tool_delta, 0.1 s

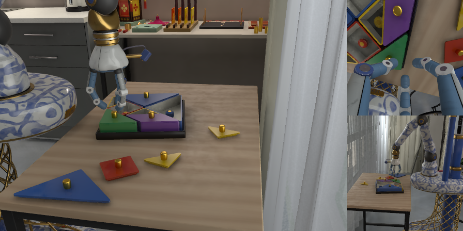R -162 307 803, 0 100 -1, -34 -1 -94, 31, tips 0 -23 146, 21 12 147, -21 12 146. Base. Camera 409, -1 40 92, 100 3 0

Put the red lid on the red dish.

R527546498501499496501t500500500i500500500m500500500
